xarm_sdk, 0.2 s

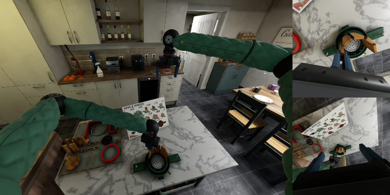R 760 -208 571, 0 0 -100, 0 -100 0, 110. L 511 -75 171, 0 0 -100, -48 -87 0, 9. Base. Camera 155 -12 824, 82 -9 -56, -10 -99 0
right.set_servo_cartesian([760.4, -207.8, 571.4, 180.0, 0.1, -0.1])
right.set_gripper_position(850)
left.set_servo_cartesian([510.9, -74.8, 171.5, 180.0, 0.0, -29.0])
left.set_gripper_position(67)
base.move(0.0, 0.0, 0.0)

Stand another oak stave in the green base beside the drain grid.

right.set_servo_cartesian([760.6, -208.3, 571.2, 180.0, 0.1, -0.1])
left.set_servo_cartesian([511.1, -74.8, 160.2, 180.2, -0.4, -28.5])
left.set_gripper_position(0)
